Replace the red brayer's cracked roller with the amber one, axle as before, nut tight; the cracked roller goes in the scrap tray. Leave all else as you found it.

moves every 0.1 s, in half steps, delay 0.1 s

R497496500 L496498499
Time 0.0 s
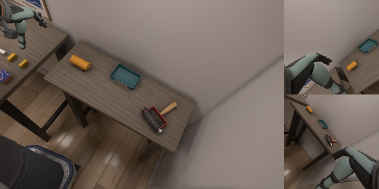C563 R522656231500600500536500593080t513490603i518589604m503590605e462642171 L432617351500600500464500407081t513510603i518411604m503410605e351577350

Lm500501500
Li498500500m500516499
L499496499i496500500m500537488
Li496500500m501548468
Li497500500m502537463
Lm501517472
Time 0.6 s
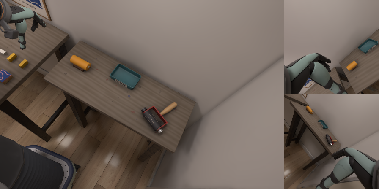C563 R522656231500600500536500593080t513490603i518589604m503590605e462642171 L432617351500600500464500407065t513510603i514411604m504454586e351577350

hold
Lm500502494
Lm500500496
Rm500499500
Ri498500500m500484499
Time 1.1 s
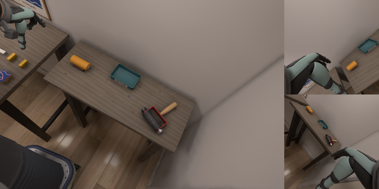C563 R522656231500600500536500593080t513490603i518589604m503590605e462642171 L432617351500600500464500407061t513511603i513411604m505464564e351577350

Ri496500500m500463488
Ri496500500m501452468
Ri497500500m502463463
Rm501483472
hold
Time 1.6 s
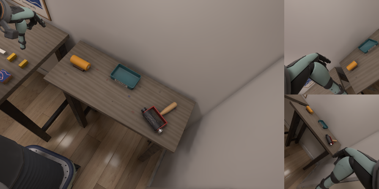C563 R522656231500600500536500593061t513490603i514589604m505538573e462642171 L432617351500600500464500407061t513511603i513411604m505463563e351577350

Rm500498494
Rm500500496
R496498504 L496500501
R490498515 L493504504500500497500
R481498532500498503500t500506501i500495501 L490510513499498496500t500494501i500505501
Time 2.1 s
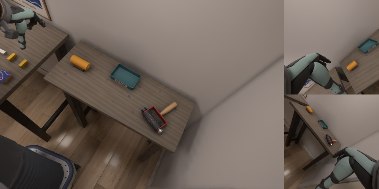C563 R522656232500600500536500593060t513489603i513589604m505537563e462642171 L432617351500600500464500407061t513511603i513411604m505463563e351577350

R472498552503498506500t500511501i500489501 L486516520499498493500t500489501i500511501
R465498570504498507500t500512501i500488501 L486524525497498491500t500488501i500512501
R458498586503498509500t500513500i500487500e537500517 L484530529497496489500t500487500i500513500
R455500591503496509500t500512500i500487500e545498523 L481530532497496489500t500488500i500513500
R453500593503496509500t500512500i500487500e551498529 L481530532497496489500t500488500i500513500
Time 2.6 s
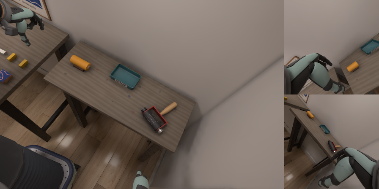C563 R513657250494600501534501594038t513504605i513573605m505537563e468641173 L429624358508600498467501406039t513496605i513427605m505463563e345583355

R453500593504496510500t500508500i500494500m500500499 L483532531497496489500t500492500i500506500m500500499
R453500593506498509500t502526495i502477495m501500497 L481532529497496489500t502474495i502523495m501500497
R453500593506498509500t500502500i500497500m501500500 L480532531497496489500t500498500i500503500m501500500
R453500596504496510500t500499500i499500500 L481532532497496489500t500502500i499500500m500500501
R453500596503496509500t499492502i498509502e568486565 L481532532496496490500t499508502i498491502
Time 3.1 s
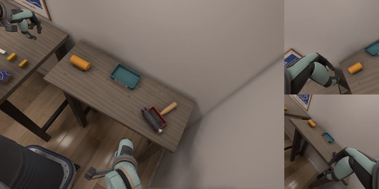C563 R501658276485599503531502595011t514522603i514556604m506537562e484638183 L425634367519598496470501405011t514478603i514444604m506463561e336593359

R455500594504498507500e564486572 L481530532496496490500
R455500594506498509500t500499500e561478577 L483530531497496489500
R455498594504496510500e558476586 L483532531499496487500
R455498594504496510500e554470590 L481532532497496489500
R455500594506498509500e545476593 L480532531497496489500
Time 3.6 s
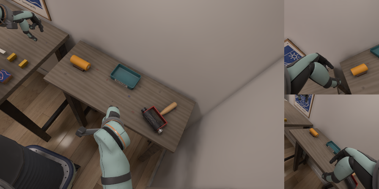C563 R489659303477597504528502596020t513516604i512562605m506537563e502632204 L421643376529596493474501403021t513484605i512438605m505463563e328604361

R455500594506498509500e534498604 L481532529497496489500
R455498594504498510500e524518608 L481530532497496489500
R455500594504496510500e513538610 L481532532497496489500
R453500596506496509500e500550612 L483532531497496489500
R453498596506498509500e489550612 L483532531497496489500
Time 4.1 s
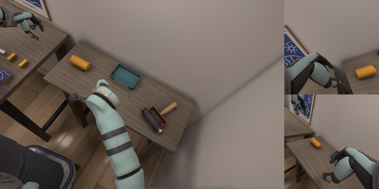C563 R477660329469595506525502597020t513516604i512562605m506537563e510632232 L417653385539592492478501403021t513484605i512438605m505463563e320613361

R453498596506498509500e480546609 L481532532497496489500
R452500597503496509500e473540607 L483530528497498489500
R451500595503496509500 L484524524499498490500
R452500594506498509500 L487518518499496493500
R455502594506498509500 L491512511499498496500
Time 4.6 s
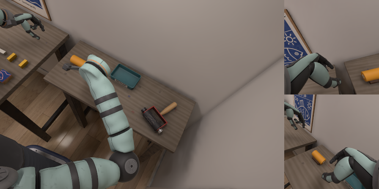C563 R464661355461592507522502597020t513516604i512562605m506537563e505642261 L413661393548587491480500402021t513484605i512438605m505463563e314621360

R455500594506496509500 L496504504500500497500
R455500594506496509500 L497498500
R456500587504498507500 L499496499
R461500574503498506500
R471500556504500504500
